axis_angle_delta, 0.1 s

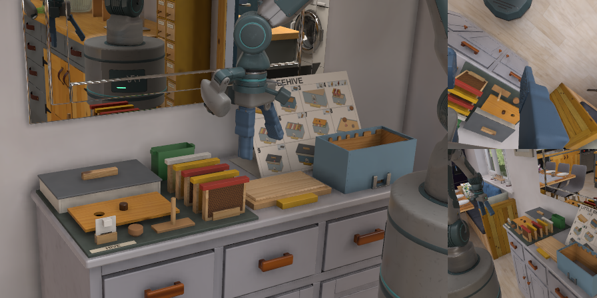R 390 271 282, 0 0 -100, 0 100 0, 90. Base. Camera -404 1314 748, 60 -73 -33, -76 -64 3

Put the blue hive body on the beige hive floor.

position: 0.1 0.0 0.0
